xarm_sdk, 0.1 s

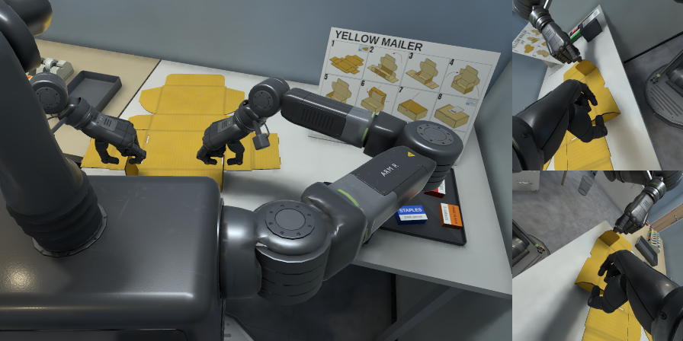R 379 -116 84, 0 0 -100, 0 100 0, 12, tips 17 27 105, 18 64 106, 6 43 73, -10 41 65, -21 39 59. L 379 111 84, 0 0 -100, 0 100 0, 12, tips 17 -27 105, 18 -64 106, 6 -44 73, -10 -40 65, -21 -39 59. Base. Camera -157 -172 712, 64 -3 -77, -2 -100 3
right.set_servo_cartesian([379.0, -116.5, 83.9, 179.9, 0.2, 180.0])
right.set_gripper_position(104)
right.move_thumb(17.0, 26.9, 105.2)
right.move_index(17.9, 64.1, 105.9)
right.move_middle(6.2, 43.2, 72.9)
right.move_ring(-10.0, 40.6, 64.8)
right.move_little(-21.3, 39.2, 58.8)
left.set_servo_cartesian([378.8, 111.3, 84.4, 179.9, -0.1, -179.9])
left.set_gripper_position(105)
left.move_thumb(17.0, -27.1, 105.3)
left.move_index(18.0, -64.1, 106.4)
left.move_middle(6.1, -43.8, 73.0)
left.move_ring(-10.1, -40.1, 65.1)
left.move_little(-21.4, -38.9, 58.8)
base.move(0.0, 0.0, 0.0)

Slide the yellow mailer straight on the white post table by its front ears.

right.set_servo_cartesian([379.6, -116.3, 84.0, 179.9, 0.2, 180.0])
right.set_gripper_position(127)
right.move_thumb(17.0, 26.5, 105.9)
right.move_index(16.9, 68.0, 107.9)
right.move_middle(6.2, 44.0, 74.1)
right.move_ring(-9.9, 40.9, 66.1)
right.move_little(-21.4, 39.2, 59.8)
left.set_servo_cartesian([379.1, 111.1, 84.3, 179.9, -0.1, -179.9])
left.set_gripper_position(124)
left.move_thumb(16.9, -26.6, 105.9)
left.move_index(17.0, -68.1, 107.4)
left.move_middle(6.1, -44.0, 74.2)
left.move_ring(-10.8, -40.1, 65.9)
left.move_little(-21.4, -38.9, 59.8)
